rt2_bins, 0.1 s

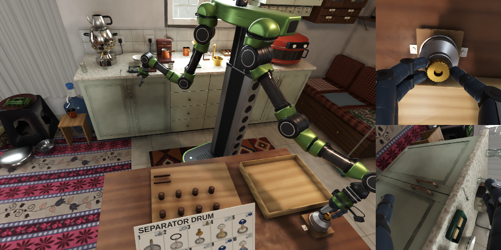R 445 -648 152, 50 -60 -62, 40 -47 79, 126, tips 0 -75 146, 12 74 147, -12 74 147. L 100 842 107, -1 0 -100, 94 -34 -1, 32, tips 0 25 145, 12 -23 146, -12 -24 146. Base. Camera 862 849 902, -43 -64 -64, -86 51 6

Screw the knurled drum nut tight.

0 128 128 128 128 128 128 0 128 128 128 128 128 128 128 128 128 128 129 128 128 128 165 188 128 128 128 128 127 128 128 128 128 128 128 128
